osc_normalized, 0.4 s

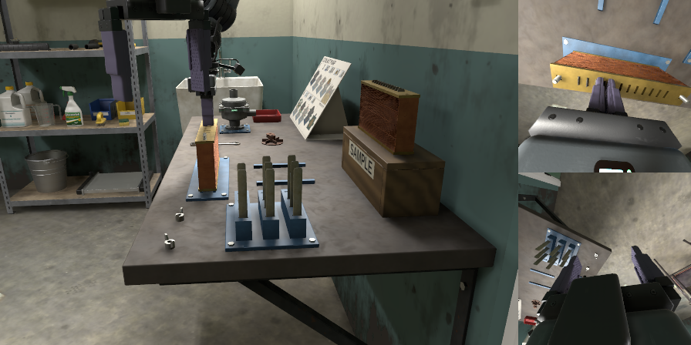R 463 1 315, 0 0 -100, 0 -100 0, 94. L 17 384 149, 0 -1 -100, 77 -64 1, 8. Base. Camera 903 -254 374, -69 64 -33, 68 73 -2

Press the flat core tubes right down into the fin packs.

[0.000, 0.000, 0.000, 0.000, 0.000, 0.000, -1.00, 0.011, -0.004, 0.056, 0.000, 0.000, 0.000, 0.76, 0.000, 0.000, 0.000]
